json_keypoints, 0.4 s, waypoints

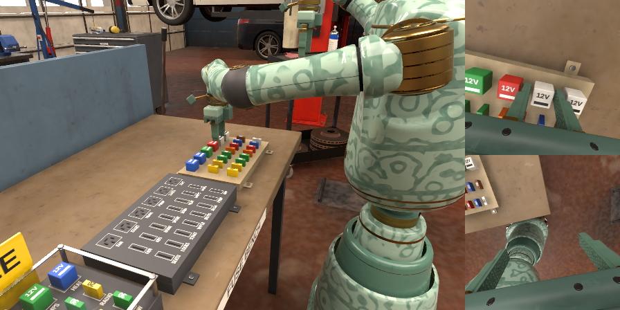R 330 -241 299, 0 0 -100, 0 -100 0, 110. L 548 -5 42, 0 1 -100, 1 -100 -1, 36. Base. Camera 172 838 427, 33 -84 -43, -93 -36 -1
{"right": {"points": [330.5, -241.4, 419.4, 330.3, -176.4, 299.4, 330.4, -306.4, 299.4]}, "left": {"points": [548.8, -6.1, 161.5, 548.6, -33.2, 41.3, 548.3, 22.8, 41.7]}, "base": [0.0, 0.0, 0.000]}

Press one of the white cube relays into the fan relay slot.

{"right": {"points": [330.3, -241.2, 419.5, 330.2, -176.2, 299.5, 330.2, -306.2, 299.5]}, "left": {"points": [548.3, -6.5, 162.0, 548.0, -15.7, 41.9, 547.9, 4.3, 42.0]}, "base": [0.2, -0.2, 0.001]}
